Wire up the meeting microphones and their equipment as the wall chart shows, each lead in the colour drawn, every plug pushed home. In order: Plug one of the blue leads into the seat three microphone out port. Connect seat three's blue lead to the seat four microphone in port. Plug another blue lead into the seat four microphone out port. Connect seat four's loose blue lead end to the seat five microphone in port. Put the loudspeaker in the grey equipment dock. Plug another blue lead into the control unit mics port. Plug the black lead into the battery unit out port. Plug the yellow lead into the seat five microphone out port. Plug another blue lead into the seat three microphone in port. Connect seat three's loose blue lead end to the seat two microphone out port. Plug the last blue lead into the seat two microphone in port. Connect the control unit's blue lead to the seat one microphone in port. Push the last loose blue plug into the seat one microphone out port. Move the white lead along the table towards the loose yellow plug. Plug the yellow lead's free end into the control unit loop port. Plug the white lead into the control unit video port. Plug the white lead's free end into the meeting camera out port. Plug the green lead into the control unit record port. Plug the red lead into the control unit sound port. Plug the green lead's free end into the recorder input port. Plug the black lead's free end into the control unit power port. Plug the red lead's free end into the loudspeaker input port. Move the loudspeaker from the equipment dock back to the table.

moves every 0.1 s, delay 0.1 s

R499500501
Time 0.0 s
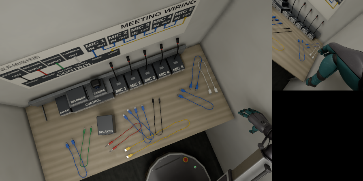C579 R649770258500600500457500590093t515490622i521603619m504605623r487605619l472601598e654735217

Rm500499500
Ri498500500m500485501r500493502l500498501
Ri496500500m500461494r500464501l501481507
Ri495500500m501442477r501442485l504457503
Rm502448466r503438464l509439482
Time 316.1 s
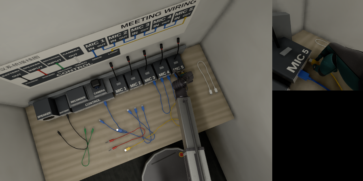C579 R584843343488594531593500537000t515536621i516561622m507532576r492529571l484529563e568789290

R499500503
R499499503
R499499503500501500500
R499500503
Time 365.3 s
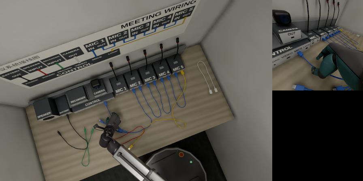C579 R452834263465590527565502576013t515525622i515570623m506536587r491532578l482532570e474784211

R483513480501490503500
R487510486500493502500
R492506491500495501500
R496503496
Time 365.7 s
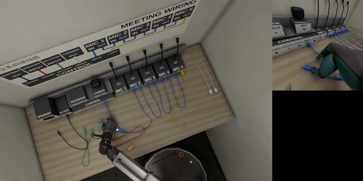C579 R445839255459588524555502584013t515525622i515570623m506536587r491532578l482532570e473788205

R499501499
hold
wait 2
R499501502
R497503502
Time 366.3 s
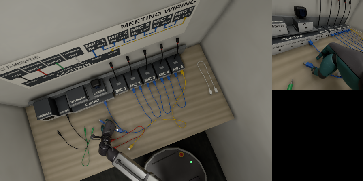C579 R444840254459588523553502585013t515525622i515570623m506536587r491532578l482532570e473788205

R496504502
R496503502500499500500
R496503503
R497503503
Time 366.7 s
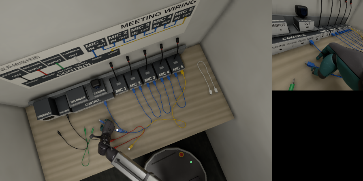C579 R442841254459588523553502585013t515525622i515570623m506536587r491532578l482532570e471790206

R497503503
R496503502499500500500
R496504502
R497504502
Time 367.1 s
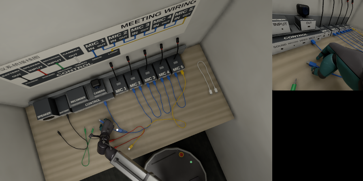C579 R440843255459588522553503585013t515525622i515570623m506536587r491532578l482532570e470791207

R498504502
R498504502
R499505501
R500506501
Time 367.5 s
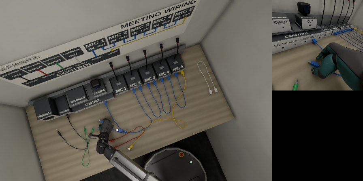C579 R439844256459588522553503585013t515525622i515570623m506536587r491532578l482532570e469792207

R500506501
R501505501
R501504501
R501503501
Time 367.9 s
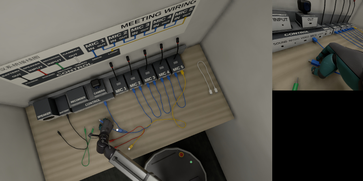C579 R439847256459588522553503585013t515525622i515570623m506536587r491532578l482532570e469795207

R500503501
hold
Rt500502499i500501500
R500502501t501511497i502492499m500499498r500499497l501500499
Rt502519494i503483497m500498496r500499496l501499496
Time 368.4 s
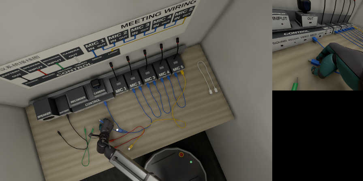C579 R439847256459588522553503585013t515525622i515570623m506536587r491532578l482532570e468795208

Rt502523492i503476494m500498496l502499496
Rt501513496i502486496m500498496r500499496l502499496
R501499500t500503500i500496499m500498496r500499496l502500496
R501497500t499494502i499506501m500499496r500499496l501499496
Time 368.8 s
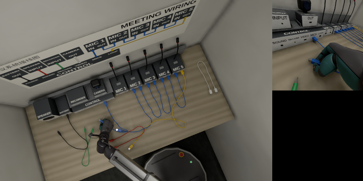C579 R439848256459588522553503585000t516537619i517560621m506534582r491530574l483531565e468795207

Rt499492502i498509501m501499496r500499496l501500497
Ri499508501m500500498l500500501
Rt499492502m500503508r500502506l499502509
Rt500494501
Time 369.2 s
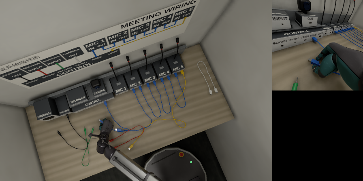C579 R439847255459588522553503585005t515531621i515568622m507533578r491529571l484531562e468795207

Rt500502501i500502501
Rt501506500i500499500
Rt500506500i500498500l500500501
Rt500505500i500495500
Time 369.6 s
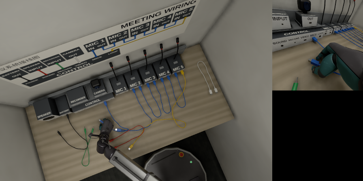C579 R439847256459588522553503585007t515530622i515569623m506536587r491532578l482532570e468795207

Rt500504500i500497500
Rt500504500i500497500
Rt500504500i500496500
Rt500504500i501495499
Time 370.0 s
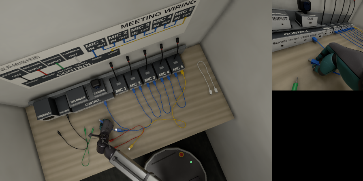C579 R439847256459588522553503585001t515535622i515566623m506536587r491532578l482532570e468795207

Rt500504500i501495499
Rt500500499i500501500
Rt501511495i501490498m500499498r500499498l500500499
Rt502522489i503478493m500498496r500499496l501499497
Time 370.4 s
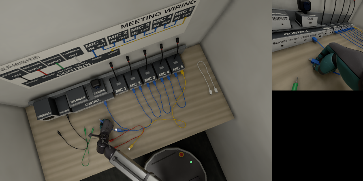C579 R439847256459588522553503585000t515537622i516563622m506536587r491532578l482532570e468795207

Rt504528485i506469488m500498496l502499496
Rm500498496r500499496l502500496
Rt504528486i506470488m500498496r500499496l502500496
Rm500498496r500499496l501499496
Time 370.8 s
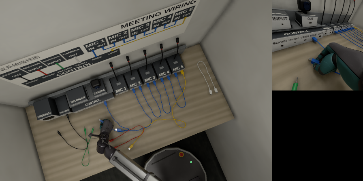C579 R439847256459588522553503585000t515539621i516561622m506534583r492531575l483531565e468795207

Rt504528485m500498496r500499496l501499496
Rm500499496r500499496l501499501
Rl501499502
hold
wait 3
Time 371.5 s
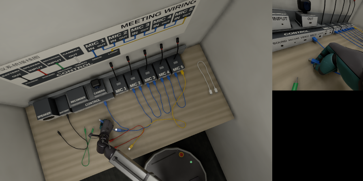C579 R439847256459588522553503585000t515539621i516560622m506533579r492529571l484529563e468795207

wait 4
Rt502515494i503485496r500500499l500500501
Rt500499500i500499500r500501500l500501500
Ri500501500r500500499l501500500
Rr500500499l501500500
Rt500500499i499501500r500499500
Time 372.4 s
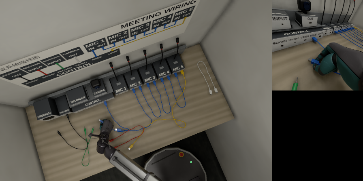C579 R439847256459588522553503585000t515536622i516562622m506533578r492530571l484529562e468795207

hold
Rt500495500i499504501m500500501l500500501
Rt500493500i499505500m500501503r500501502l499500503
Ri499504501m500502506r500501503l499502506
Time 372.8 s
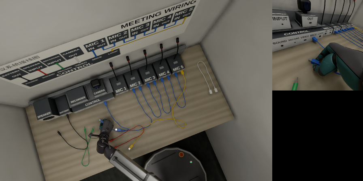C579 R439847256459588522553503585000t515534621i515564623m506533579r492529572l484529562e468795207

Rt500497500i500501500m500503506r499502505
R500499501i500498500m500501503r499501503
R500497501t500500501m500501503r499501502l500501502
R501495501m500501502l500501502
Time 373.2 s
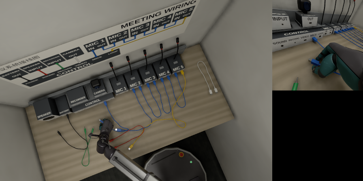C579 R439846256459588522553503585006t515530621i515566623m506535585r491531577l483531568e468794207

R501492501m500501502
R501489501l500501502
R500488501
R500490501
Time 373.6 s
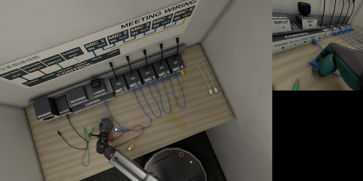C579 R439842256459588522553503585006t515530622i515565623m506536586r491531578l482532569e469791207

hold
hold
hold
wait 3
R502501504499500501500t500501500
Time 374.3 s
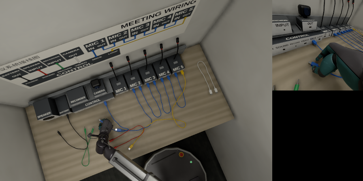C579 R439841256459588522553503585006t515530622i515565623m506536586r491531578l482532570e469790207

R504502507497500502500t501509497i501492498m500500499r500500498
R504502508492500505500t500502500i500499500m500500501r501500500
R504502507487500508500t501505498i501496499m499500500r500500499
R504502506485499509500t501513495i502487496m500499497r500499496l501500498
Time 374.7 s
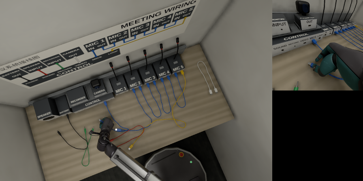C579 R440842258455588516552512584000t515534621i516561622m506536586r491532578l482532570e471789211

R503502506485499510500t503524489i505474491m500498496l501499496
R503502505485500510500t503524488i505475490m501498496r500499496l502499496
R503503505485500509500t502517492i503482492m500498496r500499496l502500496
R502504503488500507500t499490504i499512503m500501503r500501503l499501504
